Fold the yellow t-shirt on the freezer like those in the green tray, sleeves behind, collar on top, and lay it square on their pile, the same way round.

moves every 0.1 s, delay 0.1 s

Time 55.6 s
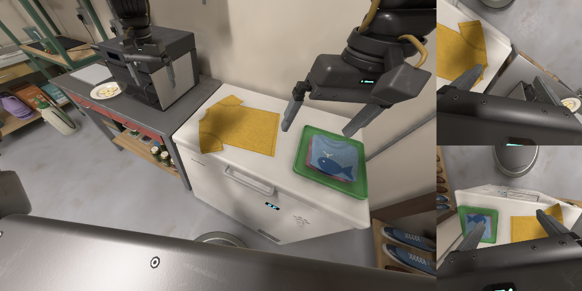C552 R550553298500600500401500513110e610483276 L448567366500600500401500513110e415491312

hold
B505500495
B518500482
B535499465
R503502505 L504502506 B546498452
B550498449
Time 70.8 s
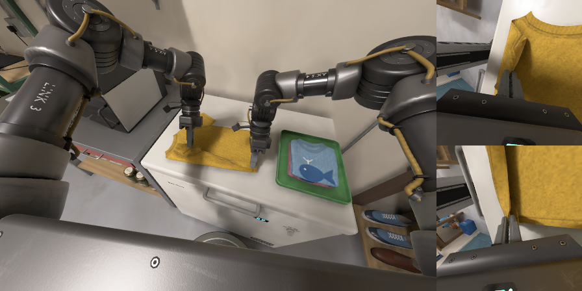C552 R534624318492588453515548587005e585534316 L473618338492586450514551585004e438523332

R500505503494500501500 L502517510496500501500
R501505502494500501500 L501516507496500501500
R500504501495500501500 L501513505497500500500
R501503500 L501510503498500500500
R500502500498500500500 L501507502499500500500e507512501
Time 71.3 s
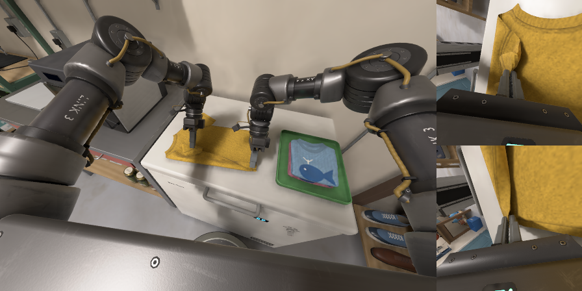C552 R535627319491583445514556582005e581537317 L474625342491583444513556582004e449531334

hold
R500500500
hold
hold
R500499499500500500503 L500500500500500500504
R500499499501500500506 L499499500501500500507
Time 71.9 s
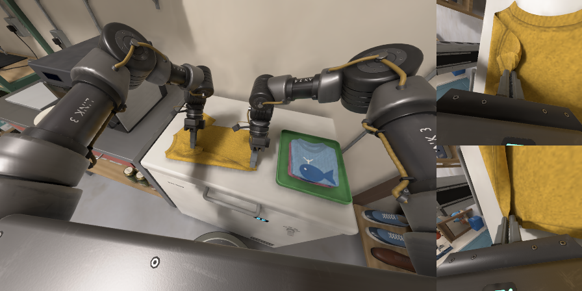C552 R535627319491582444514557581005e580538318 L474626343491582444513557581004e450534334

R499499499503500500500 L499499499502500500500
R499498499504500500512 L499498498504500500513
R499498498505500499500 L500498498504500500500
R500498498505500499507 L500498499505500499507
R500499499505500499500 L500499500505500499500
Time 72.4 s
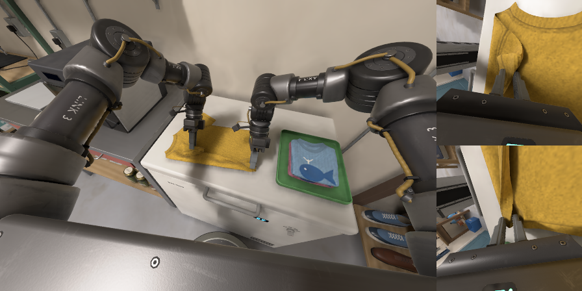C552 R535626319491585448514553584017e583537317 L474626342491584447513554583018e447532334

R500499500505500499500 L500499500506500499500
R500500501508500499500 L500499501508500499500
R500501502511500499500 L500500503511500498500
R501501505513500498500 L501500507513500498500
R501502507514500498500 L502501511514500497503
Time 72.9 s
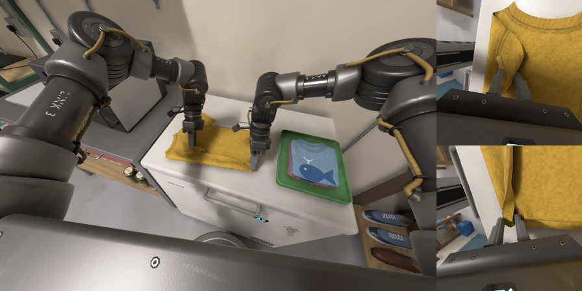C552 R535626319493590458515543589023e586535316 L474626343493590457514543589025e439530334

R502502510515500498500 L503501515515500497500
R502503512514500498500 L502502517514500498500
R502502514513500498500 L504501519513500498500
R503501515511500498503 L503501520511500498500
R503501518510500498503e497491499 L504501524510500498500
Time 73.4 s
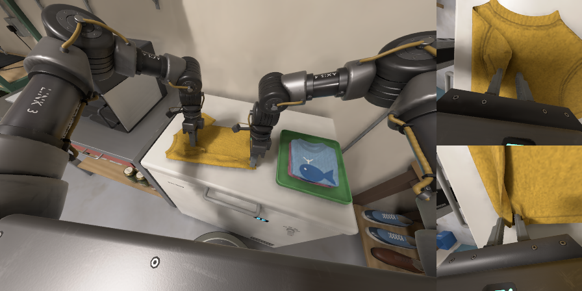C552 R535627324496598479516521596023e589532315 L475626350496598479516521596028e432527333

R504501521509500498500e495494500 L504501526510500499503
R503501523509500498500e496495500 L504501528509500499500
R505501524508500499500 L505501529508500499504
R505499527506500499500 L506499531506500499500
R506497530503500500503 L506497532
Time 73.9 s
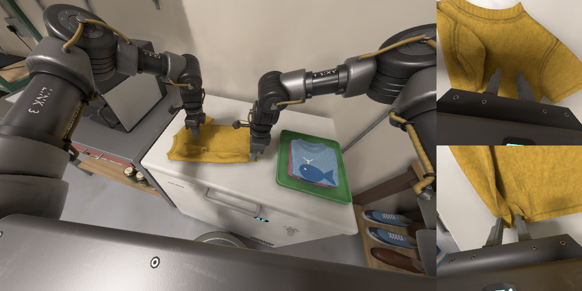C552 R537628334499600494516506598026e587530315 L477627362499600494516506598032e433528334

R506495533502500500500 L506496534
R506494535 L506495536501500500505
R506492535 L507493536502500500500e527514502
R506492534501500500503 L507492535e528517501
R506492531502500499500 L506494530e530518500
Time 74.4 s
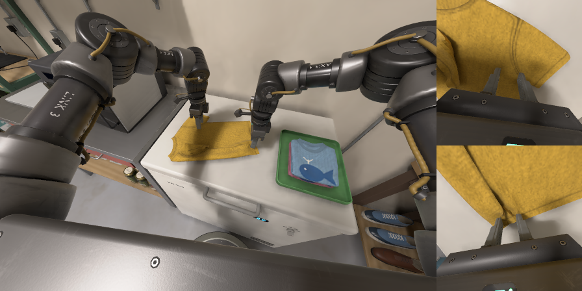C552 R540625349499600497516503599029e584529315 L480625378499600498516503599037e444531334

R505494527 L505495527501500500503
R505495522 L505496521
R504498516501500500500 L504498517502500500500
R503500511 L502501512
R502501508 L501502510
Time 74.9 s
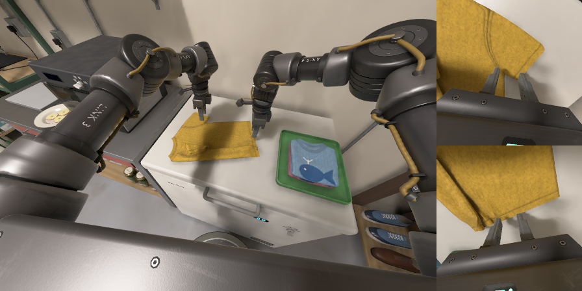C552 R542623361500600499516501599032e578529316 L482623390499600499516501599040e458539333

R501502506 L501503507
R501503504 L502504504
R500503502 L501503502
R500503500 L500502501
hold
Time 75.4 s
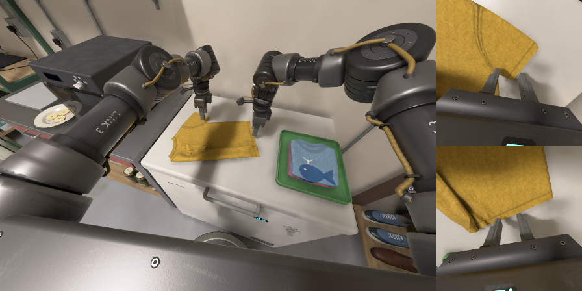C552 R543624364500600500516500599032e576531317 L483624393499600500516501599040e463543332

hold
hold
R499499505500499500500 L498500500500499500500
R497499511500497500500 L495500501500498500500
R495500519500495500500 L492500502500495500500
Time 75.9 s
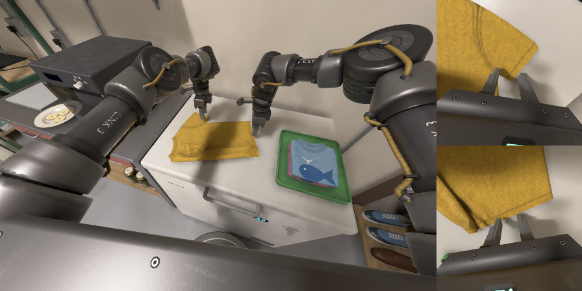C552 R543624365500600500515500599032e576531317 L482624394499600500515500599040e463543333

R493501525500494500500 L489501503500494499500
R492501528500493500500 L488501503500492499500
R492500528501491500503e460521502 L488501503500491500500
R493501524501490500500e462523500 L490500502500491500500
R495501520501491500500e466522499 L492501502500491500500
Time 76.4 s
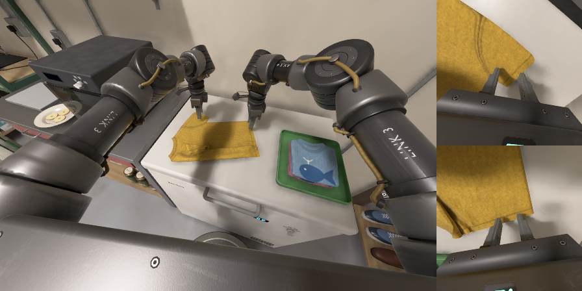C552 R540624377500600500504500600032e562537318 L477625395500600500504500600040e460544333

R497502514501493500500e475517498 L494502502500492500500
R497502510501494500500e484511498 L495503501500494500500
R498506505e490511498 L497506500500497500500
R499508503e494509499 L498508500
R500509501500500500500e497509500 L499509500
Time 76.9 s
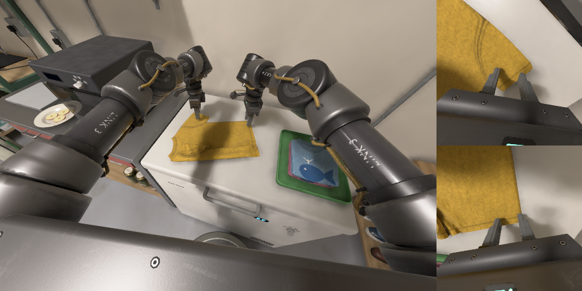C552 R538626382500600500494500600035e550544318 L475626396500600500494500600040e459546334

R500507501e498506501 L500507501
R500504500e499504500
hold
hold
R500500500 L500500499
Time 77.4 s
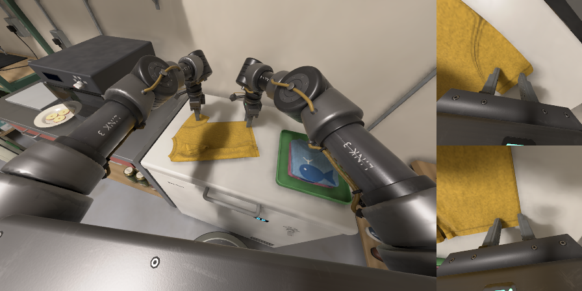C552 R538629383500600500494500600035e549547318 L475629396500600500494500600040e460548334

hold
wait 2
L500500500
R500501500 L500501500
R500503500 L500503500
R500504500 L500504500
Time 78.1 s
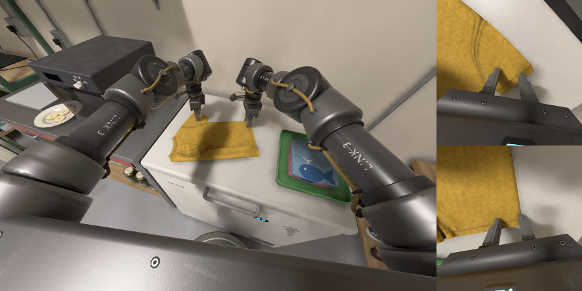C552 R538629383500600500494500600035e549548318 L475629396500600500494500600040e460548334

R500504500 L500504500
R500503500500500500497 L500504499
R500504500500500500509
hold
L500504500
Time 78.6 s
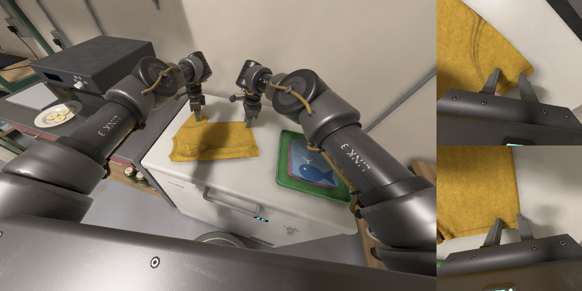C552 R538630383500600500494500600033e549549318 L475630396500600500494500600040e459549334

hold
hold
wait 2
R500504500500500500493 L500504499499500500492
R501504499 L500504498
R501503498500500500490 L500504497500500500490
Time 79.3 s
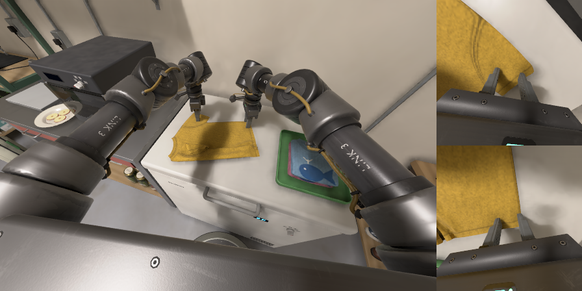C552 R538630383500600500494500600034e549549319 L475630396500600500494500600036e460549334

L500504497500500500497
R500504499500500500496 L500504497499500500497
R500504498 L500504497
R500503497500500500495 L500504497499500500490
L500504497
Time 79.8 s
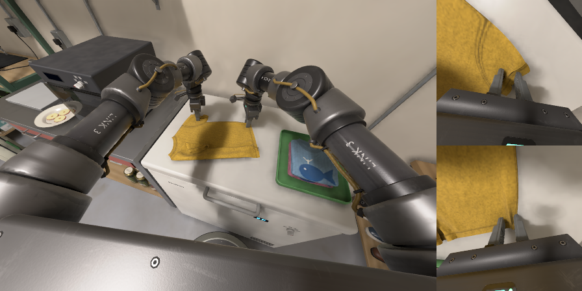C552 R538630382500600501494499600020e551547319 L475630395501600500494500600023e458548335

R500504498499500500496 L500504497500500500495
R500504498 L500504496
R500503498500500500497 L500504496499500500496
R500503497
R500504498500500500497 L500504497499500501497
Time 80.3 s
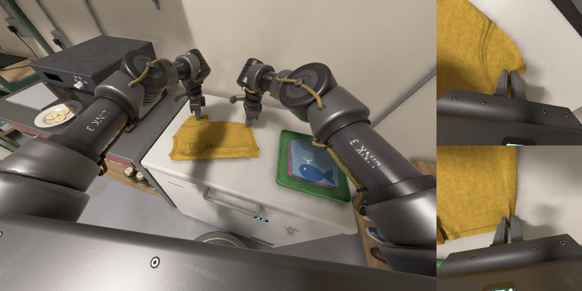C552 R539630381500600500494500600008e553546319 L475630394501600501494499600009e455546335

R500504497 L500504496
R500503497 L500504496
R500503497 L500504497
L500504497
R500504499499500500490
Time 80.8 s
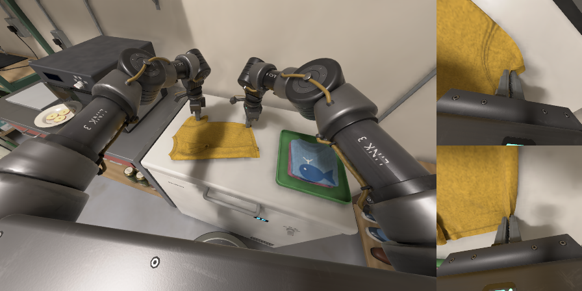C552 R538630380500600501494499600004e555544319 L475630392500600500494500600004e453545335

hold
hold
hold
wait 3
R500503499501500500500 L499502499500500500500
R501502499 L499499498501500500500
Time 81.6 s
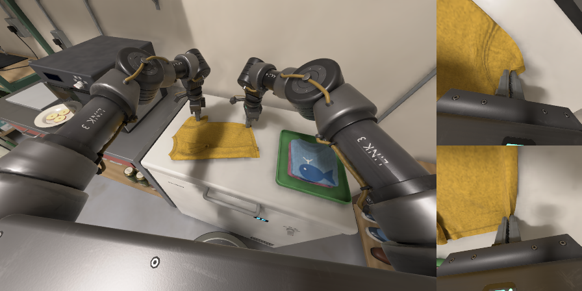C552 R538630379500600500494500600003e554544319 L475630392500600500494500600004e452545335

R501500498502500501500 L499495497502500500500
R501498498503499501500 L500491496503500500500
R501496498504499500500 L500486494504500500500
R500494497505500500500 L500483492505500501500
R500493496506500500500 L500480489505500501500
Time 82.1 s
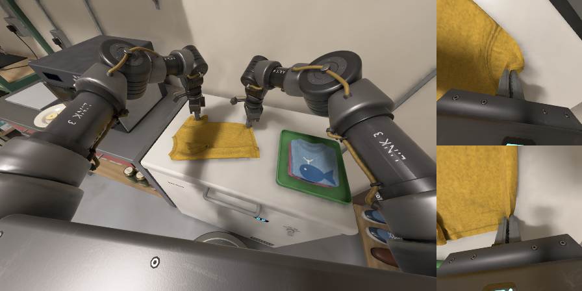C552 R539629378500600504493496600003e561541319 L475627390500600504494496600004e445540335

R500492495507500501500 L500480487506500500500
R501492495507500501500 L501479485507500500500
R500492494507500501500 L501480483507500500500
R500493493507500501500 L502482480507500500500
R500493492507500501500 L501484479506500500500
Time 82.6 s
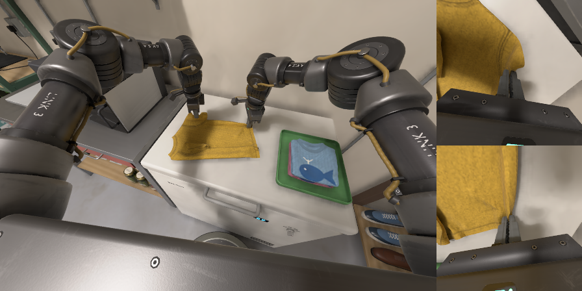C552 R539626376499599515493485599003e572535318 L475617384499599515494485599004e432532334

R501494492507500501500 L501485478506500501500
R500495492507500501500 L501487477506500501500e488482494
R500496492507500501500 L502489476507500501500e492478493
R501497492507500500500 L502493476507500500500e493480493
R501499491507500500500 L501497476507500500500e495490496
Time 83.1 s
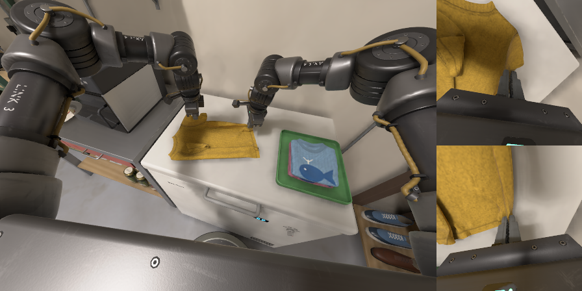C552 R539623373498597526494474596003e582531316 L476611373498597526494474596004e425524332

R500500491507500500500 L501501476506500500500
R500501492507500501500 L501505477506500501500
R501502493508500501500 L502507478506500501500
R501503492507500501500 L502509478507500501500
R501504492507500500500 L502511479507500500500e511497500
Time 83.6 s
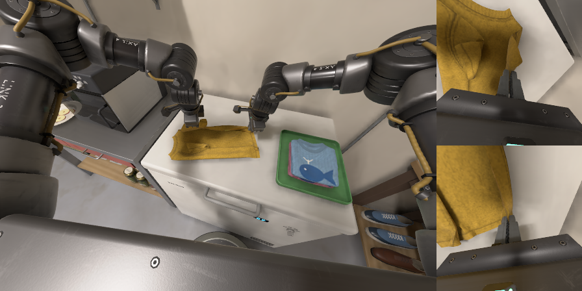C552 R539623369497593537494463593003e588531315 L477611362498593537494463593004e424521331

R500504493507500500500 L501513480507500500500e516494500
R500505494507500500500 L500514482506500501500e519496501
R500505494507500501500 L501514484506500501500e521503503
R501506495507500501500 L501516486507500501500e522509504
R501505496507500501500 L501516488507500500500e522511504
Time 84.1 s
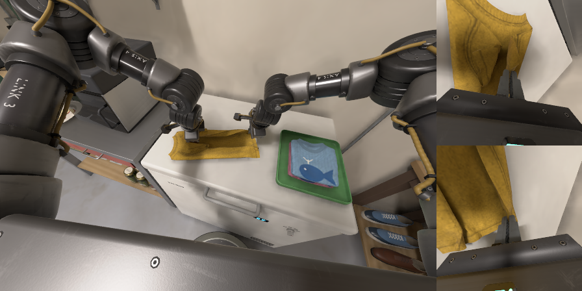C552 R539625366497588547494453588003e591532315 L477617353497588547494453588004e431521331

R500505496506500500500 L500516490506500500500e520512504
R499504497505500500500 L501513493505500500500e521508502
R499504498505500500500 L500511495504500501500e520504501
R500503499 L500508497503500501500e519500499
R501502499503500500500 L500506497e516498498
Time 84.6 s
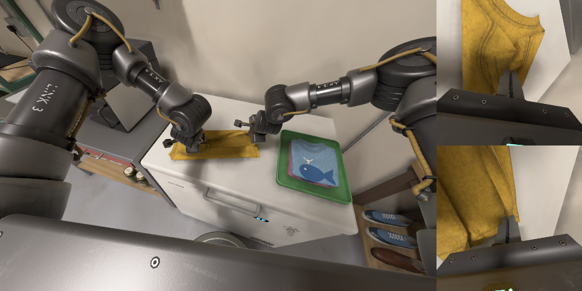C552 R539627364496583555495444583003e592534315 L477624349497583555495445583004e441525333

L500504498501500500500
hold
hold
hold
hold
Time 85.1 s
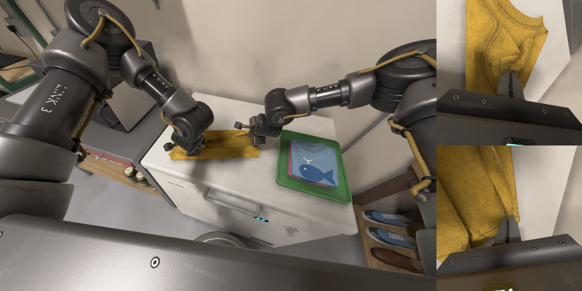C552 R539628364496582557495442582003e592535315 L477626348497582557495443582004e445524332

R500500500
hold
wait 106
R500499501500500500512 L500499501500500500512
R500498501500500500525 L499498502500500500524
R500497502 L499497502
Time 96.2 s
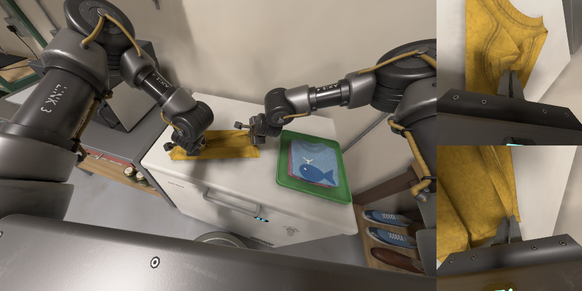C552 R539627364496582557495442582013e592535315 L477625349497583556495444582006e445524332

R500499501 L500497502
R500500502 L500497502
R500499502 L500497502
R500498500 L500496500
R500496498 L500496497
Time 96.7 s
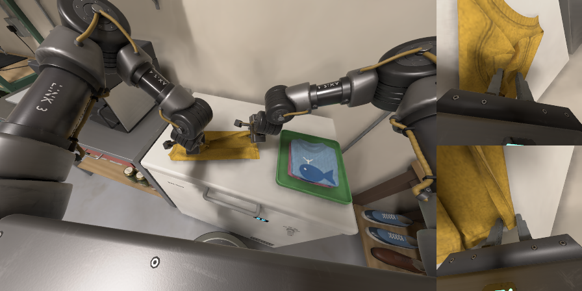C552 R539626365496582557495442582028e592534314 L477624349497583556495444582028e443523332

R500494497 L500494495
R500492496 L500493493
R500491495 L501490492
R500489494 L501489491
R501487492 L501487491
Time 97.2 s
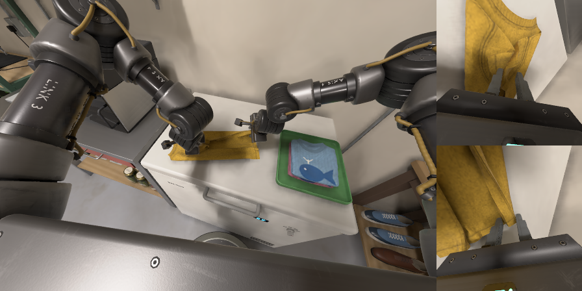C552 R539623363496582557495442582028e593532314 L477621347497583556495443582028e445520331

R501487491 L500487491500500500503
R501488490 L500488493
R501489490500501501503 L501490495500501501500
R501491489499505503500 L503491498498506502500
R500493489498509505500 L504493501497510503500
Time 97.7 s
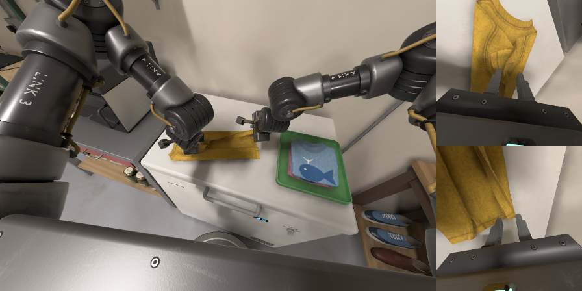C552 R540617359496582557496442582030e594527312 L477615343497582556496443582031e446515329

R500495492498508504500 L503496502497509502500
hold
R500500499
hold
hold
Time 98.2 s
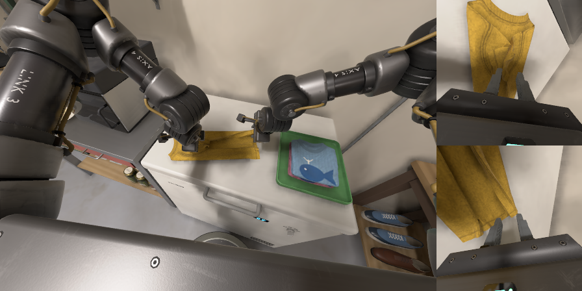C552 R540615356497583556505444583031e594525312 L479614344500584554505446584031e441513329

hold
hold
hold
hold
R500500498499502501500 L503499501499502501500
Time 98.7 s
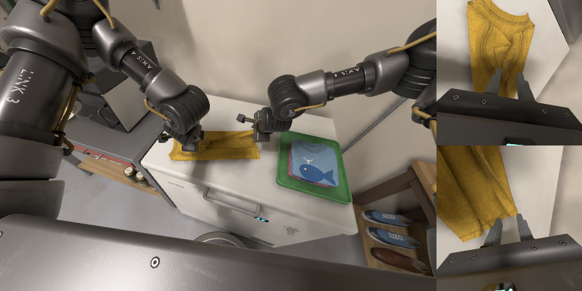C552 R540616356497583556505444583031e593525312 L478614344500584554505446584031e441513329

R500499496499504502500 L505499503498504501500
R500498494499506503500 L508499505498507502500
R500498493499507504500 L510499507497509503500
R499498491498510505500 L514499509496512503500
R499498489497512506500 L517499510495514504500e490501501
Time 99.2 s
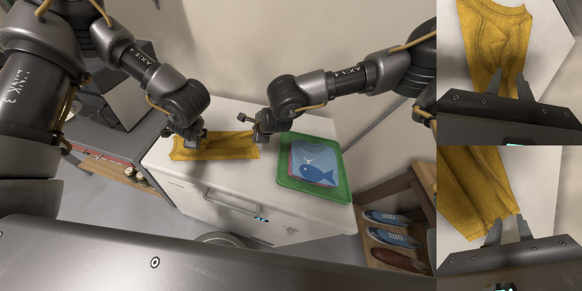C552 R540615354498584555514446583031e593524312 L482613346502586551515449585031e439514329

R498498488497514507500 L519499512494516504500e493501500
R498498487497514507500 L520498512494517505500e496502501
R498498487497515508500 L521498513494518505500e496505502
R498498488497515508503 L521499512494519505503e500505502
R497499490496515508500 L520500512494518505500e504503501
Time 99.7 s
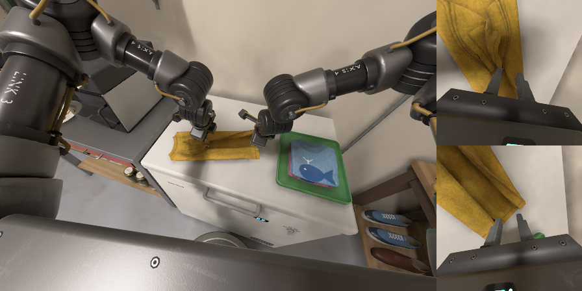C552 R539614348500586551539453579031e591523312 L491613352508591541541460582031e436515330

R496499491496515508500 L520500512494518505500
R496500491497515507500 L520500511493518505500
R496500492497515507500 L519500511493518505500
R496500493497515508500 L519500510494517505500
R496500495497515508500 L518500510495517504500
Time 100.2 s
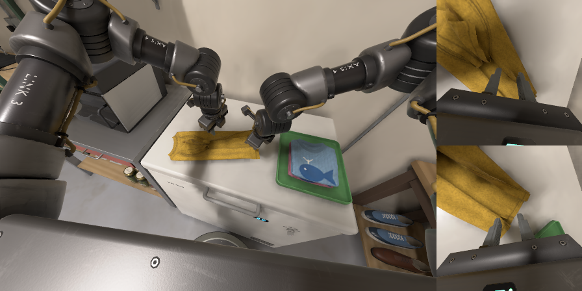C552 R537614344501589546563464569034e589522312 L500613357510596528567473569034e440517330

R495501495497515508500 L519501510495516504500
R494502495496515508500 L518502510495515504500
R493503495496515508500 L518503510495515504500
R493504496497515508503 L517504509495515504503
R492505496497514507500 L517505509495514504500
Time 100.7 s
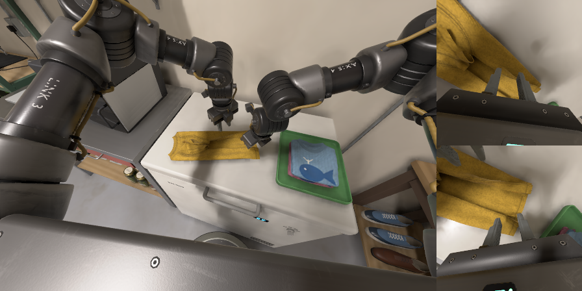C552 R535615341500591541582477552034e588524313 L509614362509598517584484551034e449519330

R491505496497514507500 L517506509495514504500
R490505497497515508500 L517507509495514505500
R490506497497515508500 L516508509495515505500
R491507498497514508500 L515509508495514504500
R491507498497513507500 L514508507496513503500
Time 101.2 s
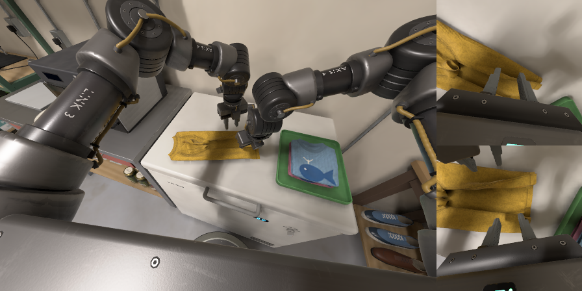C552 R530618340498593537595490531037e586527314 L517617366504600506595494531037e465523328

R491506498498511506500 L511507506497511503500e527519495
R492505498498509505500 L509506504497509503500
R494503499498507504500 L507504503498507502500
R496502500499505503500 L506503502498505501500
R498501500500503501500
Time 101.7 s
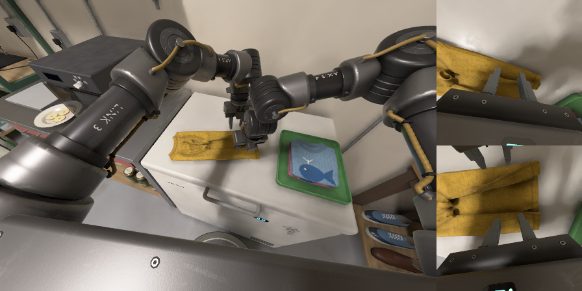C552 R527620339495594533599500515037e585531315 L522620368500600500599500515037e477531325

hold
hold
hold
hold
B500500495
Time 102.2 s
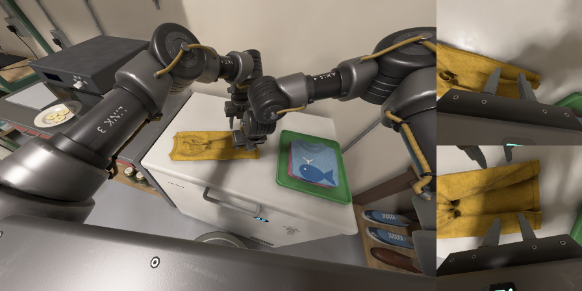C552 R526620339495594534599500514037e585531316 L522621369500600500599500514037e479532325

L500500500 B500500481
L501500500 B500500466
R502500499 B500500459
R503500499e500496499 B500500468
hold
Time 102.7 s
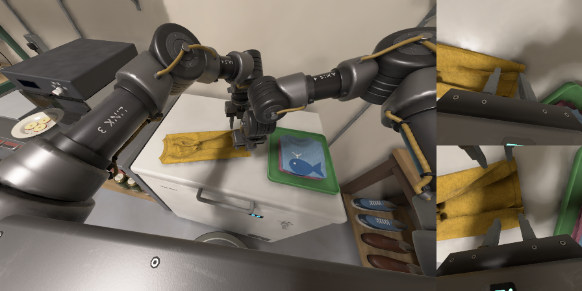C552 R526620339495594534599500514037e583531317 L523621369500600500599500514037e477532324

R497499500
L495499501
R498500501 L498500500500500500500
hold
L502500499
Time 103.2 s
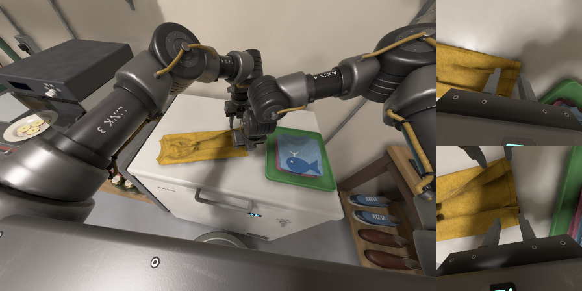C552 R527620339495594534599500514037e585530315 L523620369500600500599500514037e480532324

hold
hold
hold
hold
hold
